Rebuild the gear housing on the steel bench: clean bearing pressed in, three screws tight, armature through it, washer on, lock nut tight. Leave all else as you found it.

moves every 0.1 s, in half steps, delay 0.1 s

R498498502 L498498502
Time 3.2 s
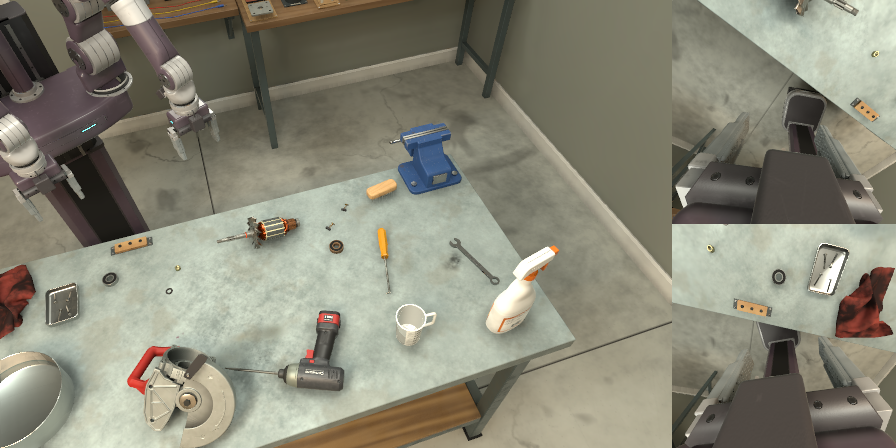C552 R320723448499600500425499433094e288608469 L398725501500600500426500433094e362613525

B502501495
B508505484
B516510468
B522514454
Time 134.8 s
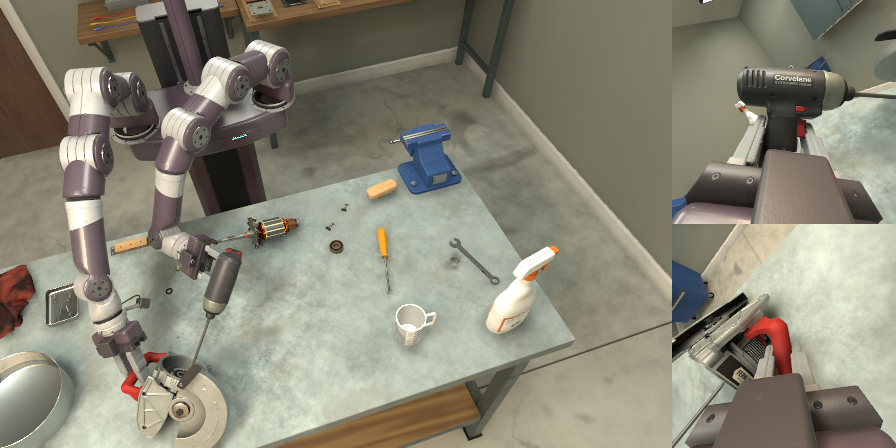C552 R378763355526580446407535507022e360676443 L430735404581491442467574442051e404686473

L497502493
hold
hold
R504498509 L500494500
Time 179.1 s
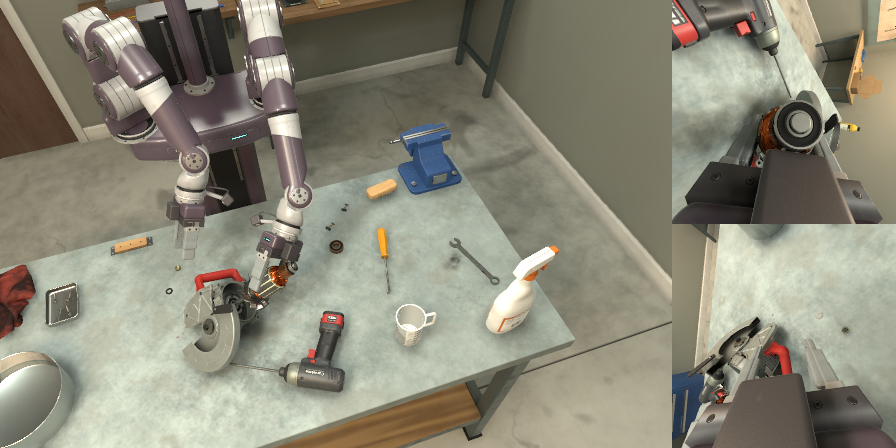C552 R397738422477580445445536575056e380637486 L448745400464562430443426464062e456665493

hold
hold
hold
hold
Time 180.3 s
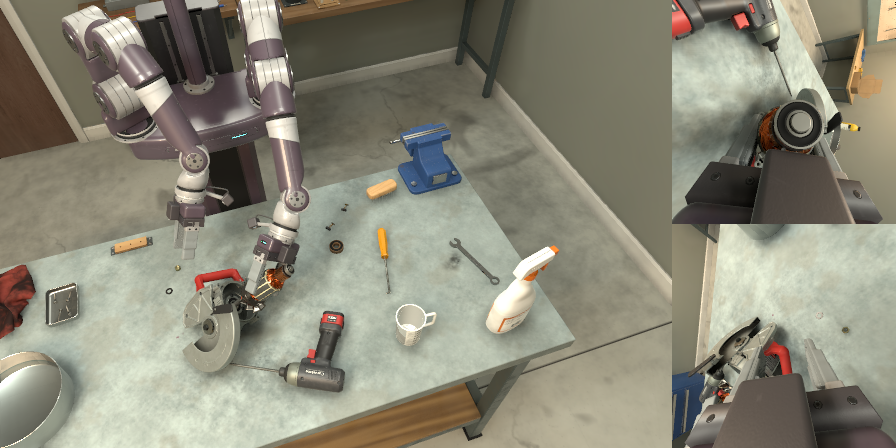C552 R397738422477580445445536575056e380637486 L446747399464562430443426464062e456666491

L493498503e496504497
L491500503e497504493
L499494504e500500498
hold
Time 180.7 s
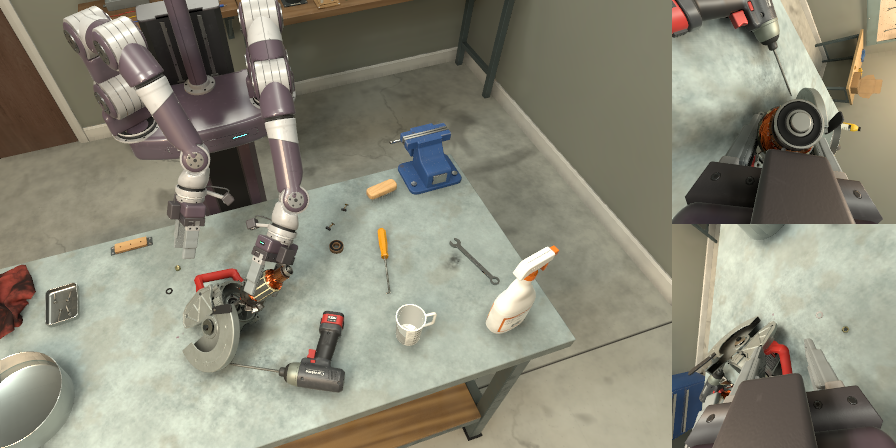C552 R397738422477580445445536575056e380637486 L445748399464562430443426464062e455666491

hold
hold
hold
hold
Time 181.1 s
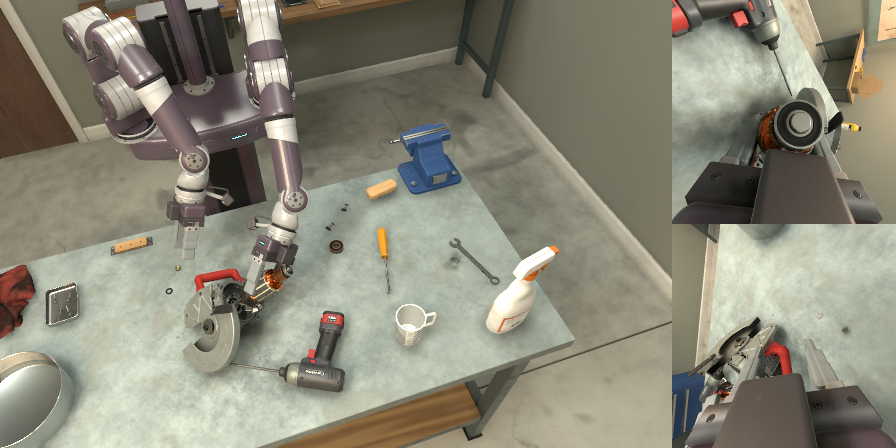C552 R397738422477580445445536575056e380637486 L445748399464562430443426464062e455666491

L501492504
L503490505
L504490503502502500500
L504494501504504503500
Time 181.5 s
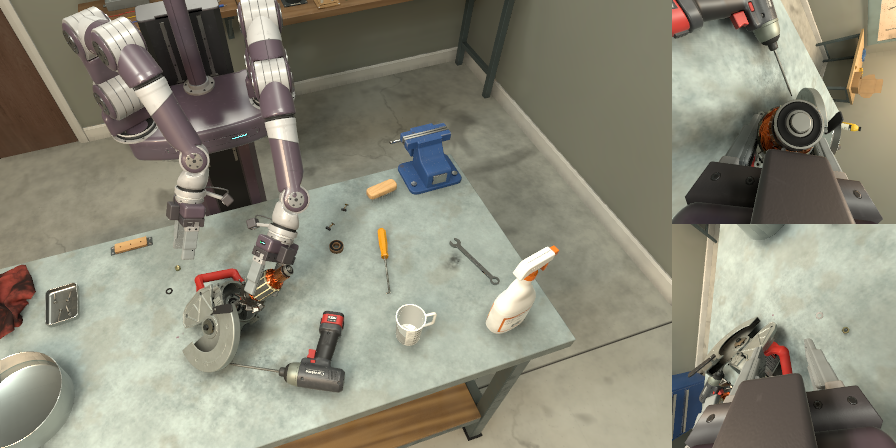C552 R397738422477580445445536575056e380637486 L446747399464563431443427463062e456666491

L502494502502504502500
hold
hold
hold
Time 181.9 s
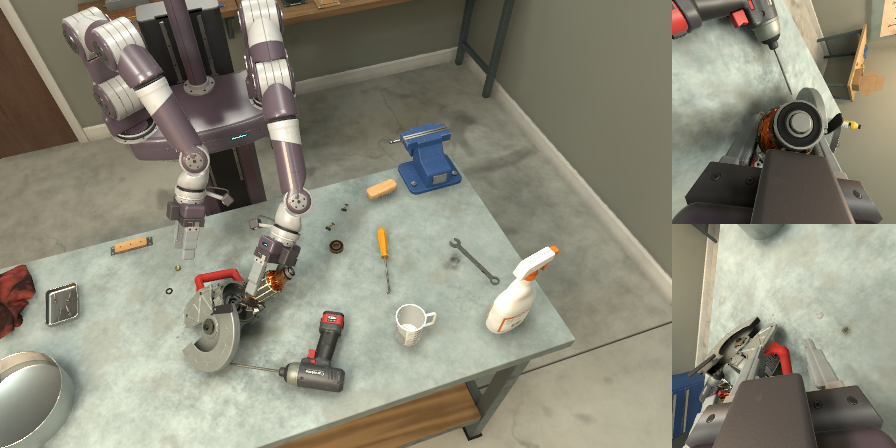C552 R397738422477580445445536575056e380637486 L446747399462563432444426463062e456666490

L497494504
L495496503
L493498503
L491500503
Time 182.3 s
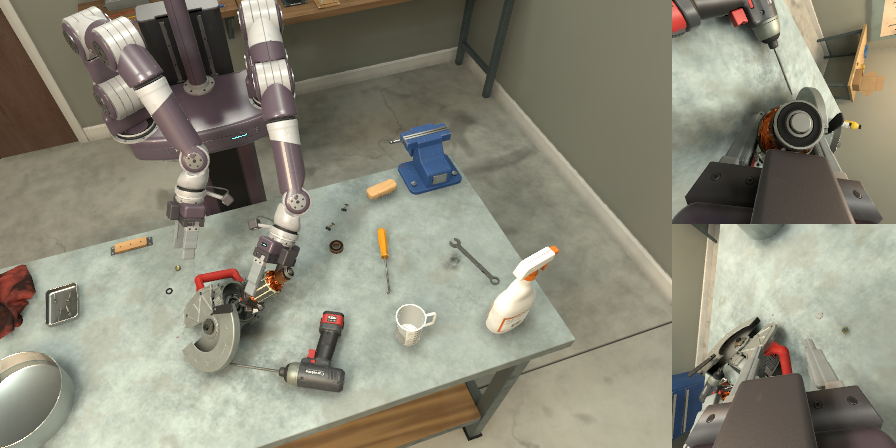C552 R397738422477580445445536575056e380637486 L445748399462563432443426464062e456666490

L489502504
L499492504
L501492504
hold
